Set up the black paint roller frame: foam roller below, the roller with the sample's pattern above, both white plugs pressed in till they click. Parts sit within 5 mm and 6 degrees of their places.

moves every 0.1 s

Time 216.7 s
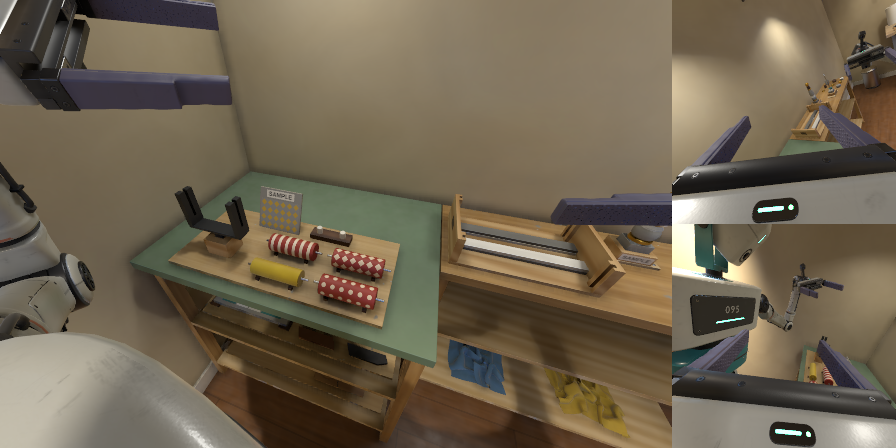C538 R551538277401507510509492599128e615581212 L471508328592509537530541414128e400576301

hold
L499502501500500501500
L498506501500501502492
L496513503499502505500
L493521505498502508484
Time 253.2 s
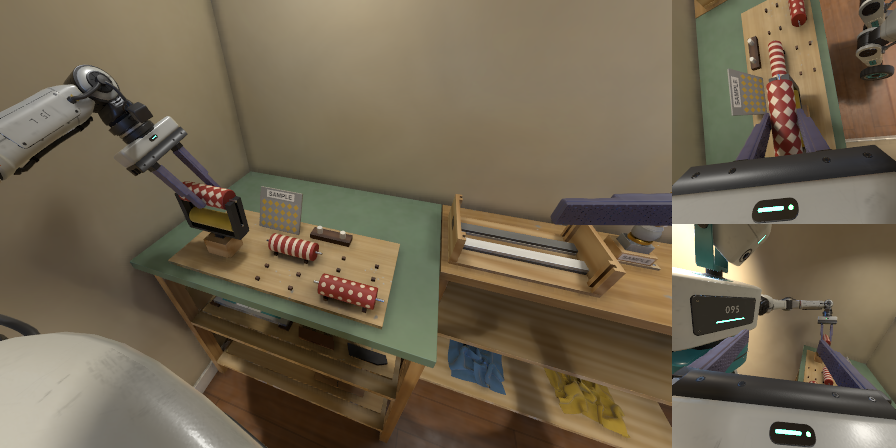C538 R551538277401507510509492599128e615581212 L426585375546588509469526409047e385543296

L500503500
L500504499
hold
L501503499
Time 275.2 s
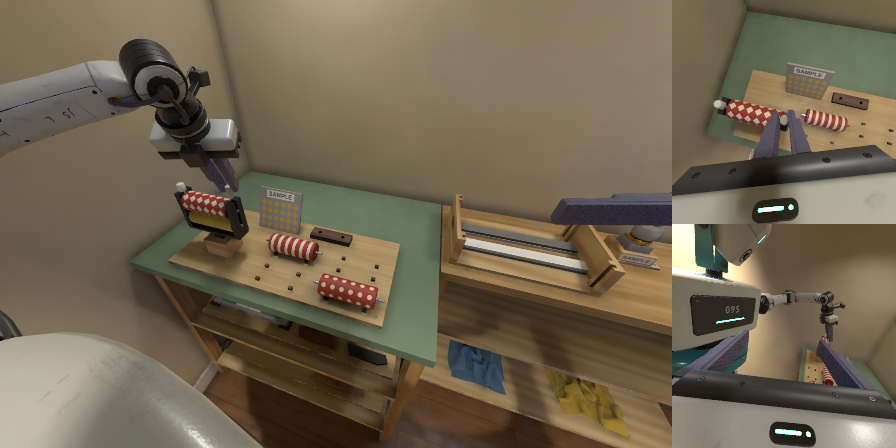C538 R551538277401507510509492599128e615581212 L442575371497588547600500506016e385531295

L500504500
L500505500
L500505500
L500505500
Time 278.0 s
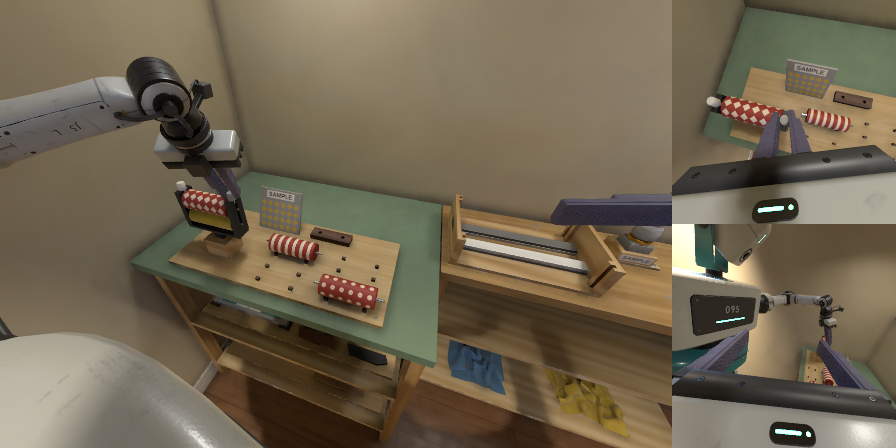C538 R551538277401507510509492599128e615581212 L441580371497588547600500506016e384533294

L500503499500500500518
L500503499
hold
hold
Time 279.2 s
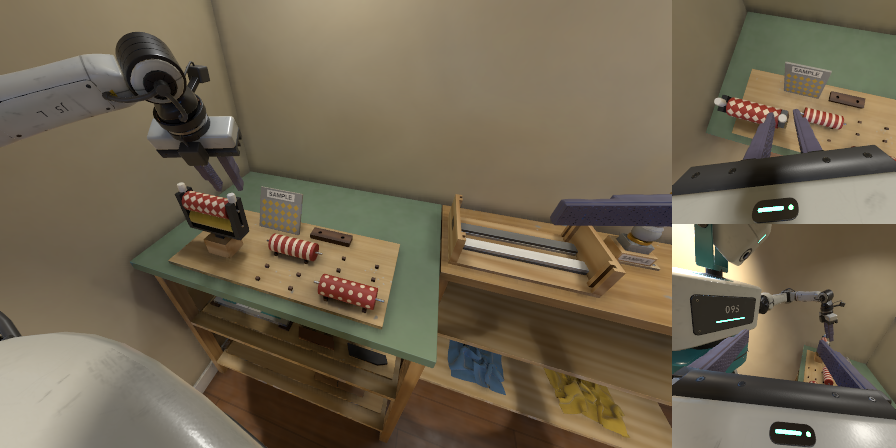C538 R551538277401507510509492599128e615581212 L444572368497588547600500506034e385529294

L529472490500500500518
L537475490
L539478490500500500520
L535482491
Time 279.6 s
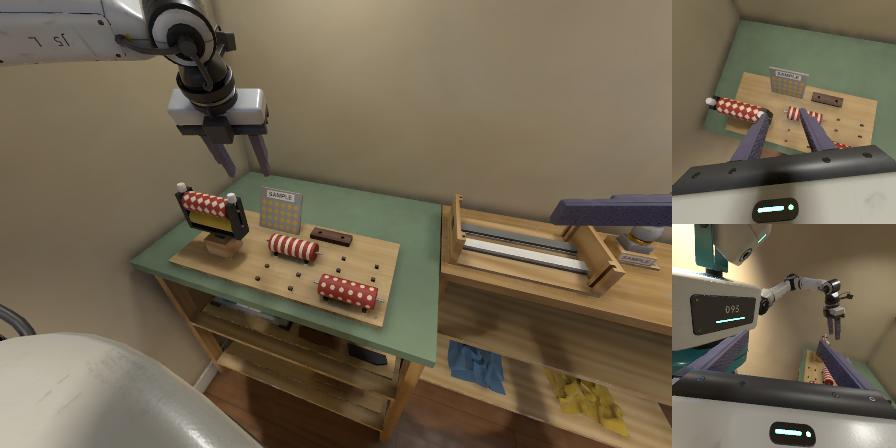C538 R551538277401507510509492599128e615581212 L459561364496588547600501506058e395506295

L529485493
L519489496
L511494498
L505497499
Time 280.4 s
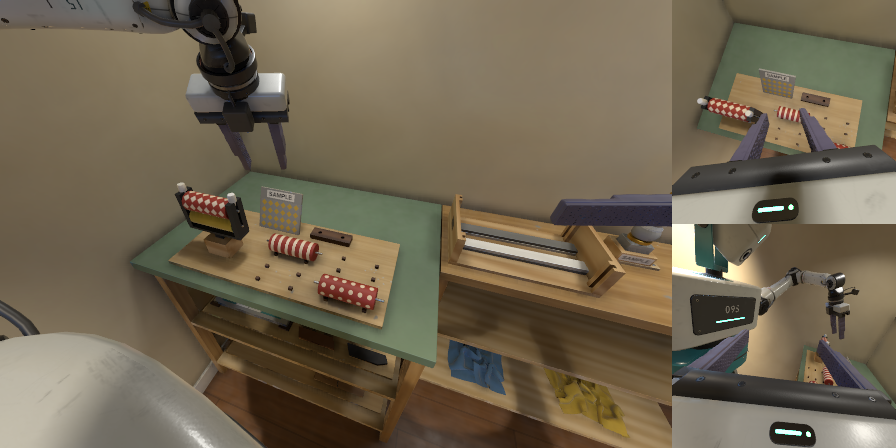C538 R551538277401507510509492599128e615581212 L467557362498588547600500506058e402498296

hold
hold
hold
hold
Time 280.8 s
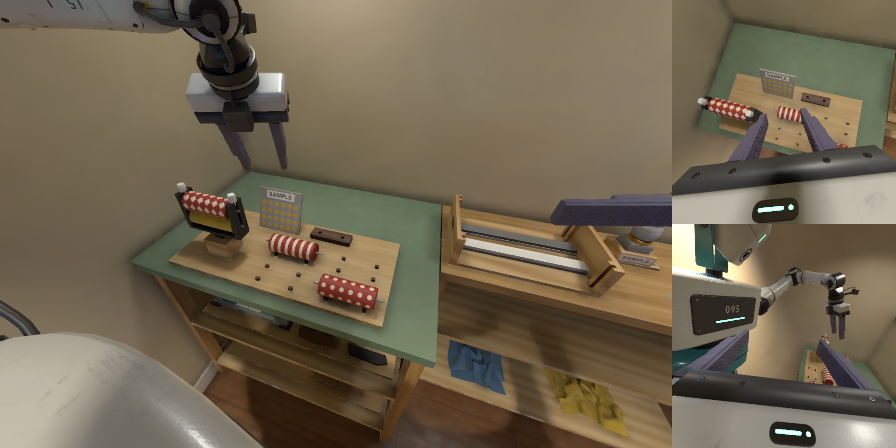C538 R551538277401507510509492599128e615581212 L467557362497588547600500506061e402498296

hold
hold
hold
hold
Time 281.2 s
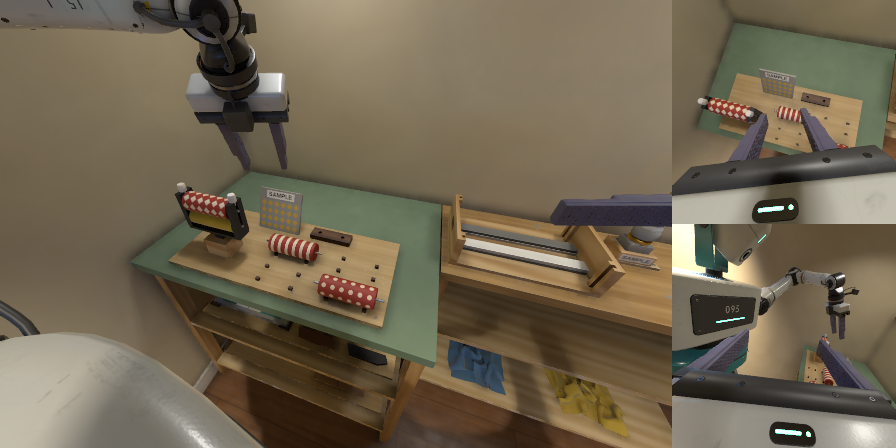C538 R551538277401507510509492599128e615581212 L467557362497588547600500506061e402498296

hold
hold
hold
hold
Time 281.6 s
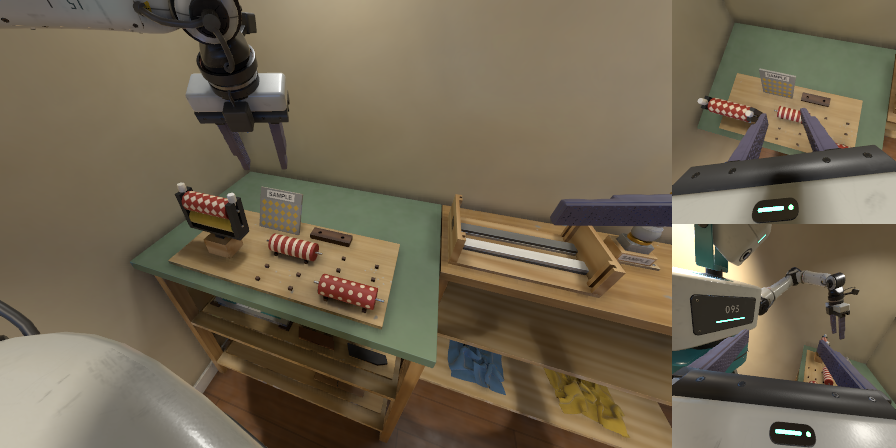C538 R551538277401507510509492599128e615581212 L467557362497588547600500506061e402498296

done
